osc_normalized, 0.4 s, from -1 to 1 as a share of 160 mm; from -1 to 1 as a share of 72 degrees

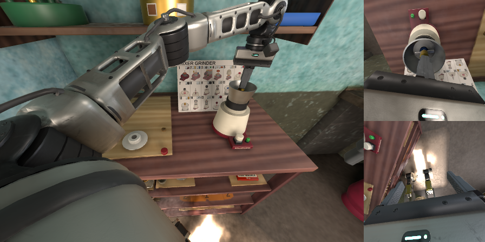R 377 -145 257, 0 0 -100, 0 -100 0, 110. L 586 172 232, 0 0 -100, -44 90 0, 0. Head 42 42. Camera 103 56 435, 56 50 -66, 66 -75 0

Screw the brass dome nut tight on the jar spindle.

[0.000, 0.000, 0.000, 0.000, 0.000, 0.000, -1.00, 0.001, 0.002, -0.054, 0.000, 0.000, 0.000, 1.00, 0.000, 0.000]
